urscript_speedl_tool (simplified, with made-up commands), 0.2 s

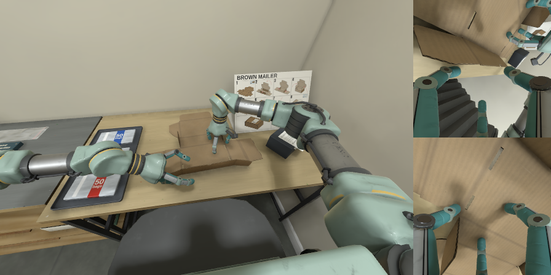R 54 517 465, -1 100 0, -97 -1 -24, 89, tips 0 -52 146, 47 26 146, -46 25 147. L -79 445 253, 77 62 17, 10 -38 92, 89, tips 0 53 146, 45 -26 147, -45 -26 147. Base. Camera 534, 0 72 70, 100 0 0

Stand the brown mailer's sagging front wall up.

right: speedl(in_tool([0.000, 0.002, -0.001, 0.00, 0.00, 0.00]), a=5)
right: rq_move(79)
right: set_thumb([0.000, 0.000, 0.000])
right: set_index([0.000, 0.000, 0.000])
right: set_middle([0.000, 0.000, 0.000])
left: speedl(in_tool([-0.002, -0.006, -0.007, -0.02, -0.07, 0.03]), a=5)
left: rq_move(96)
left: set_thumb([0.000, 0.000, 0.000])
left: set_index([0.000, 0.000, 0.000])
left: set_middle([0.000, 0.000, 0.000])
set_base([0.000, 0.000, 0.00])
